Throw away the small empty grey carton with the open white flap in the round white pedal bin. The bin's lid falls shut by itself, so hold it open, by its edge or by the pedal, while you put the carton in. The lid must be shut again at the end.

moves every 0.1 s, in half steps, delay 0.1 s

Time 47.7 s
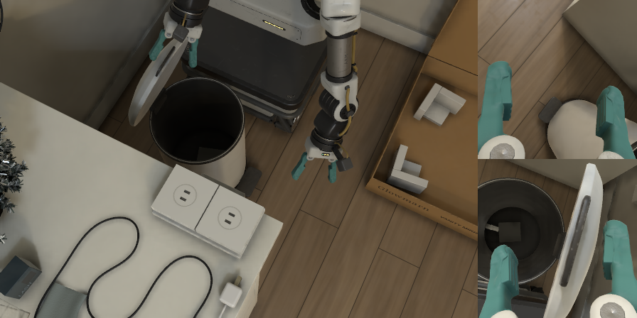C569 R459743395467579448411456491072e467661489 L533782344480582447402478502072e536672412

R563536462499466518500
R561540463499466518500
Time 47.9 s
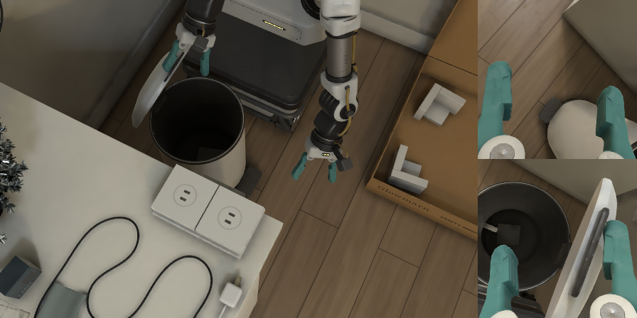C569 R465747391468576444416450480072e467662482 L533782344480582447402478502072e536672412

R560544465499466518500
R558546467499466518500
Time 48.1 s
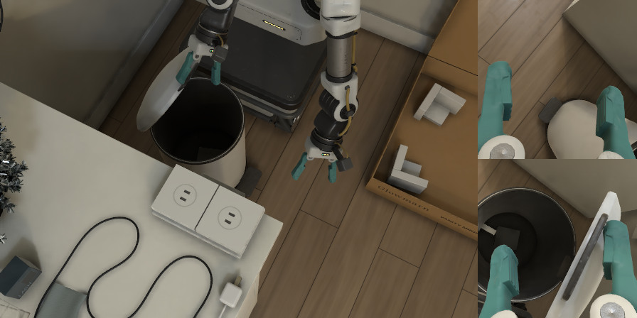C569 R472752387469574441422444470072e467663475 L533782344480583447402478502072e536672412

R554550468499466520500
R551554472497466520500
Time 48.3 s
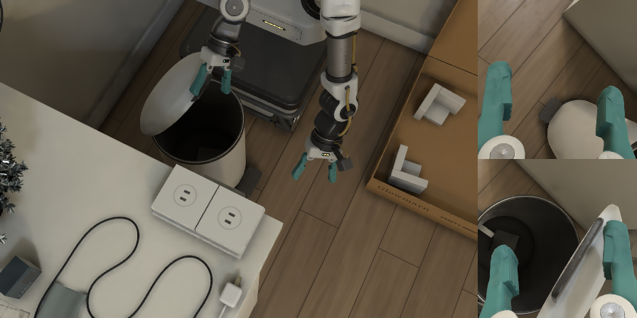C569 R478757384472572437431439461072e468665467 L533782344480582447402478502072e536672412

R549558476497466520500
R544560477497466520500
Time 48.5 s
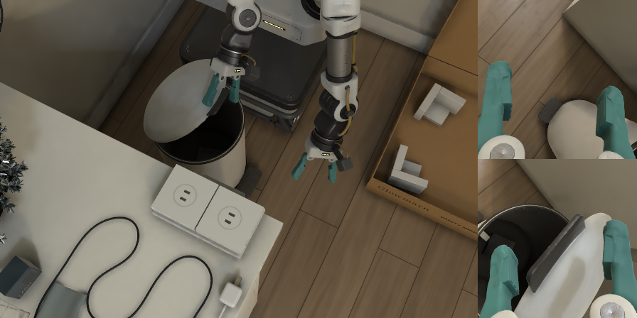C569 R483764381474570433441434454072e470669460 L533782344480582447402478502072e536672412

R540562478497468520500
R538566480496468522500
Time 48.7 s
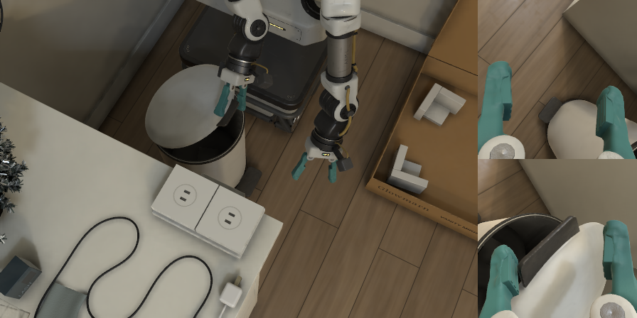C569 R488771378477567430452429448072e472673453 L533782344480582447402478502072e536672412

R533568483496468522500 L500498500
R529568486496468522500
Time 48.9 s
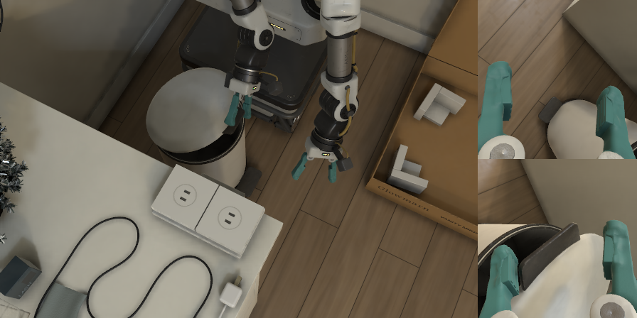C569 R492778376480565427464425444072e474678446 L533782344480583447402478502072e536672412

R522562491495472519500
R515552494495476515500
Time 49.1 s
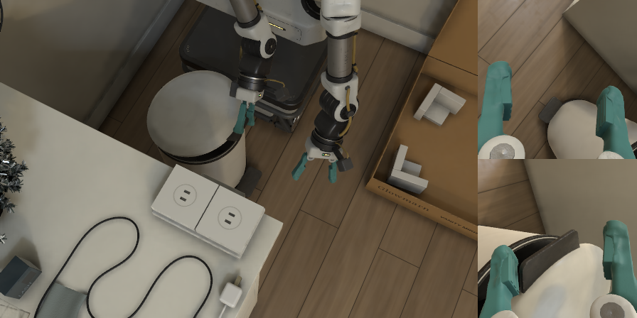C569 R495785375483562424476422442072e476684441 L533782344480583447402478502072e536672412

R509542497496482512500
R505530497497490508500
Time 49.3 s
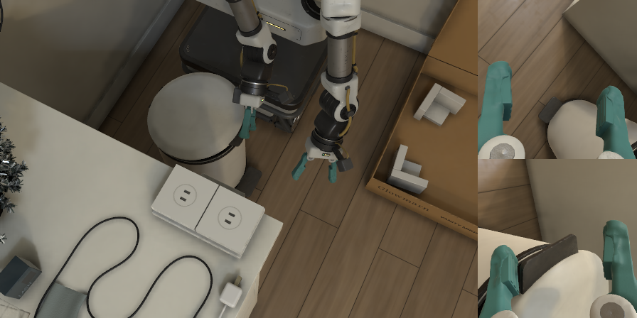C569 R496790375486561422483421441072e478688437 L533782344480583447402478502072e536672412

R500520498499494504500
R498512500
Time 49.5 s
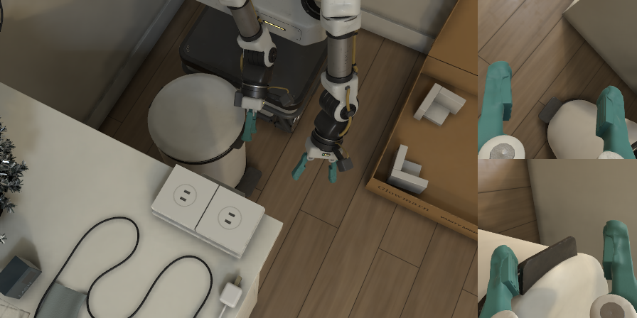C569 R496793375487560421486420441072e478690436 L533782344480583447402478502072e536672412

R496510499
R496508499
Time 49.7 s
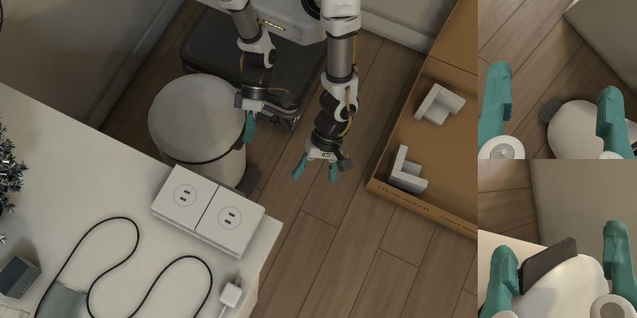C569 R497794375487560421486420441072e478691435 L533782344480583447402478502072e536672412

R496506499
R496506499
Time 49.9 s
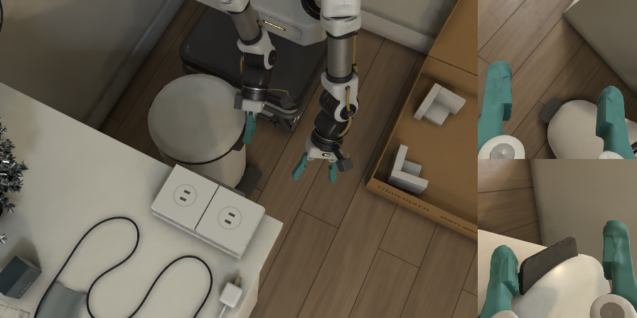C569 R497795375487560421486420441072e478692435 L533782344480583447402478502072e536672412

R496508499
R496508499
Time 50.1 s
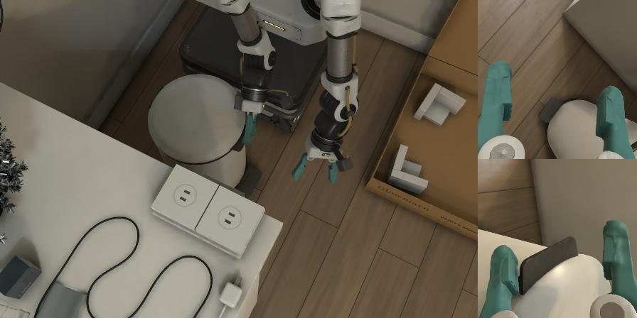C569 R497796375487561421486420441072e479693434 L533782344480583447402478502072e536672412

R496506499
R496506499
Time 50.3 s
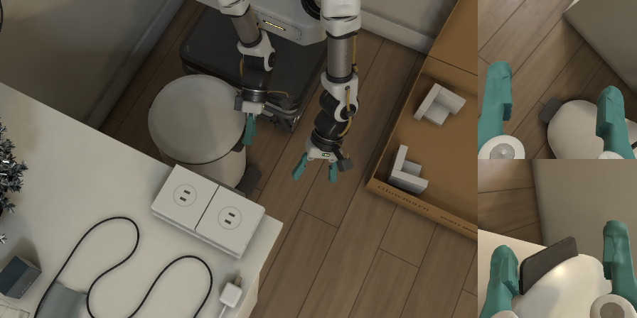C569 R496797375487560421486420441072e479694434 L533782344480583447402478502072e536672412

hold
hold
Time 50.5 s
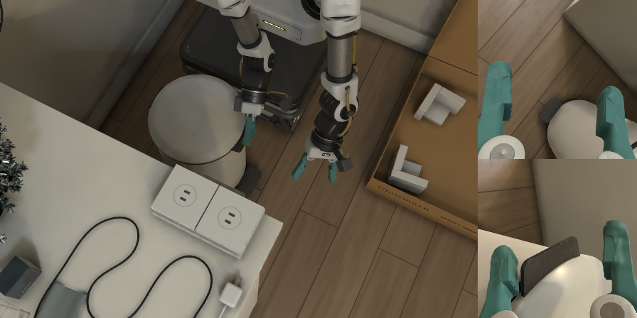C569 R496798374487560421486420441072e479694433 L533782344480583447402478502072e536672412

hold
R514486511
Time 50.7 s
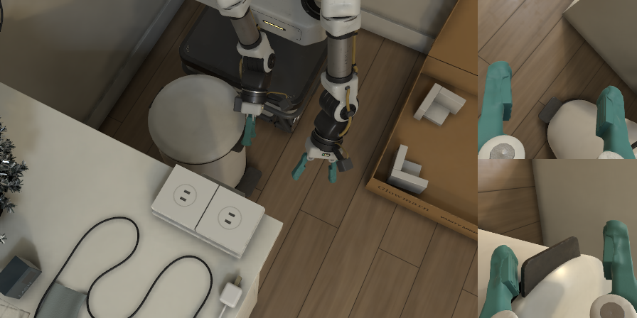C569 R496798374487560421486420441072e479694433 L533782344480583447402478502072e536672412

R529470519
R533444522505500497500
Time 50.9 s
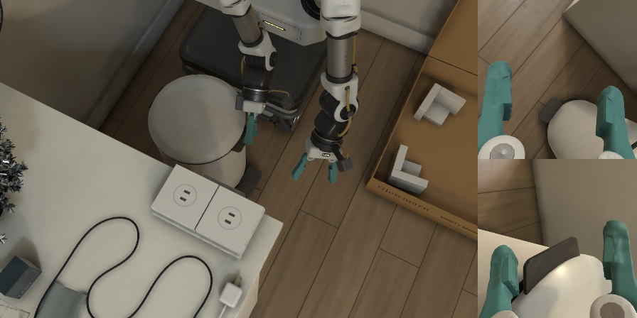C569 R499795376487560421486420441072e480692435 L533782344480583447402478502072e536672412

R525420520507500493500
R513406518510500491500
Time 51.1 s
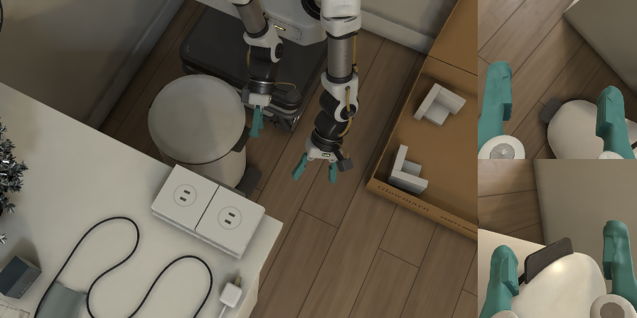C569 R502787379489563423484422439072e479685440 L533782344480583447402478502072e536672412

R508406515512500490500
R506422511511500492500
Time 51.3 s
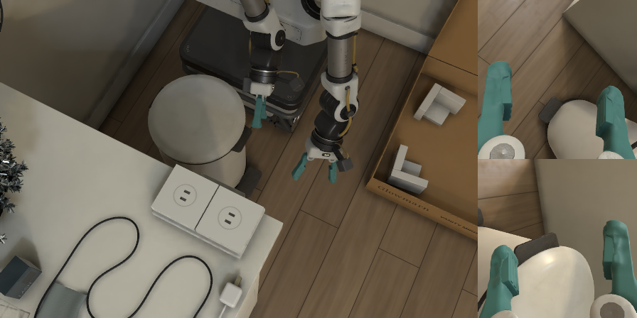C569 R503777380491566426482425436072e476677448 L533782344480583447402478502072e536672412

R503442507507500493500
R501468504
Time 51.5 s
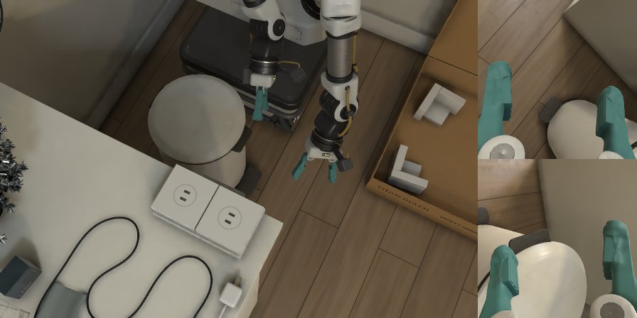C569 R503771381493569428480428434072e475673453 L533782344480582447402478502072e536672412

hold
hold
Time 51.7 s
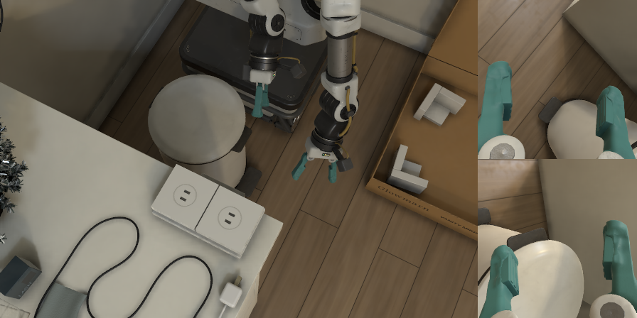C569 R503769381493569428480428433072e474672455 L533782344480583447402478502072e536672412

hold
hold
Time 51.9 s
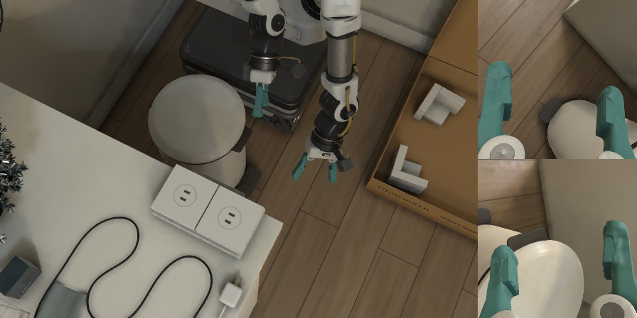C569 R503769381493569428480428433072e474672454 L533782344480583447402478502072e536672412

hold
hold
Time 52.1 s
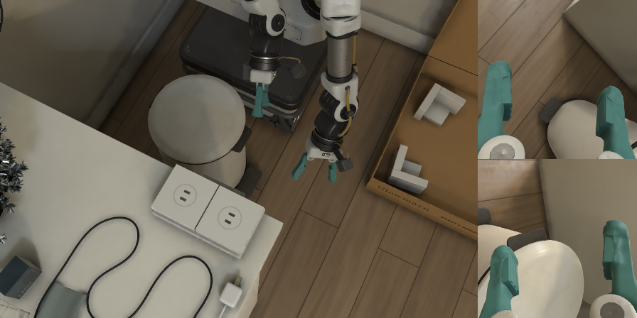C569 R503769381493569428480428433072e474672454 L533782344480583447402478502072e536672412

hold
hold
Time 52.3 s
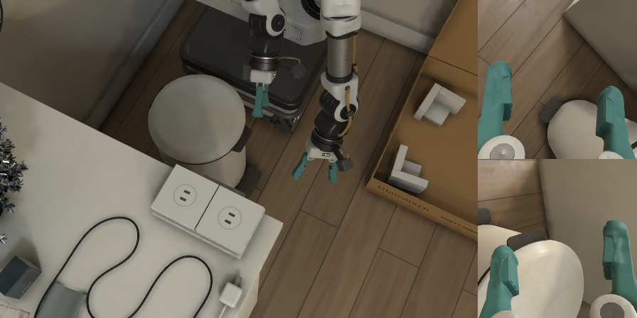C569 R503769381493569428480428433072e474672454 L533782344480583447402478502072e536672412

hold
hold
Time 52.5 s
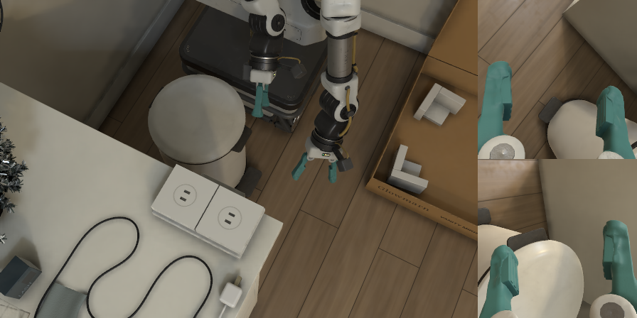C569 R503769381493569428480428433072e474672454 L533782344480583447402478502072e536672412

done
